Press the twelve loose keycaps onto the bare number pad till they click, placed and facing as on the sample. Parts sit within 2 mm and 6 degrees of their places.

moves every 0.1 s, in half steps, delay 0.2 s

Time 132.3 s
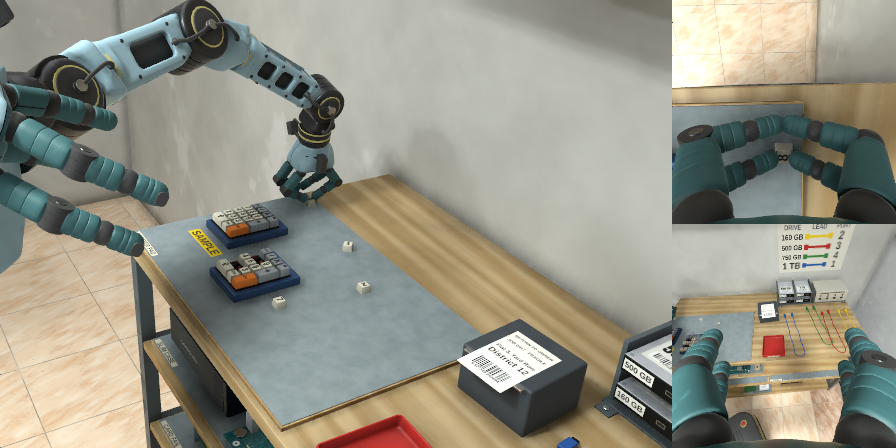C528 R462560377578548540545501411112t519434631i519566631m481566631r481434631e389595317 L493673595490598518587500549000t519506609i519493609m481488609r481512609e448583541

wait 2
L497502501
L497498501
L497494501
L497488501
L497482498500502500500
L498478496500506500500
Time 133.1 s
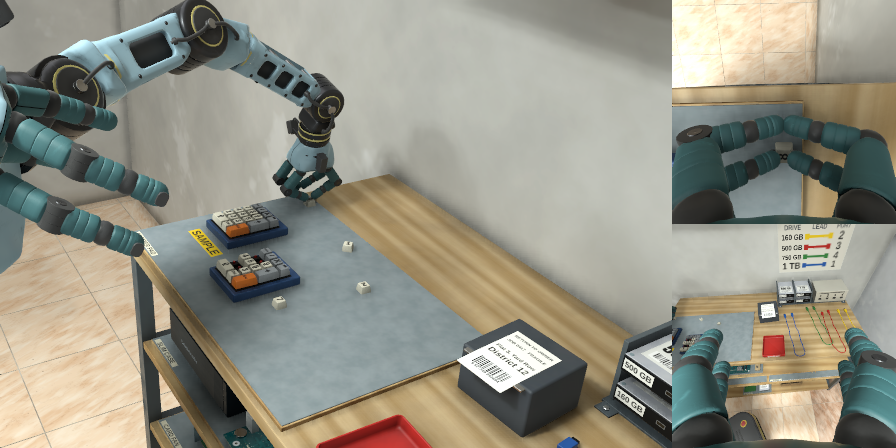C528 R461560377578548540545501411112t519434631i519566631m481566631r481434631e389595317 L493672595490598518587500549000t519507609i519493608m481489609r481511609e448582541

L498478492500512500500
L496482488500516500500
L496484485500522500500
L497484483500526500500
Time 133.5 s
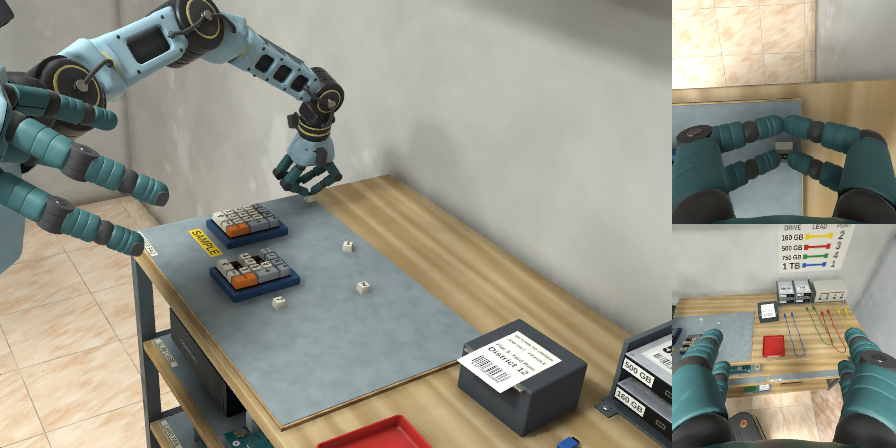C528 R461560377578548540545501411112t519434631i519566631m481566631r481434631e389595317 L493669595490598518589500546000t519507609i519493608m481489609r481511609e447580542

L496486481500528500500
L495486479500530500500
L496486478500530500500
L496484478498532499500
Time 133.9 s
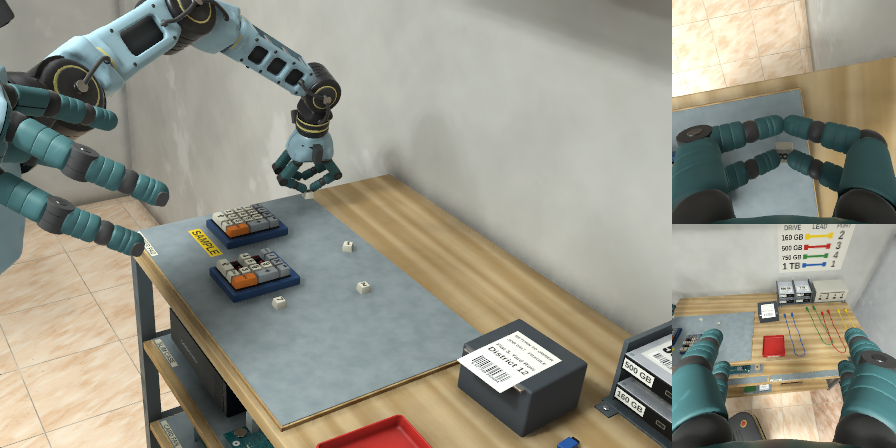C528 R461560377578548540545501411112t519434631i519566631m481566631r481434631e389595317 L493666592493598520594500533000t519507609i519493608m481489609r481511609e444575542

L497486476498534499500
L495486475498536499500e472476502
L496490471500540500500e473480504
L496494466499544502500
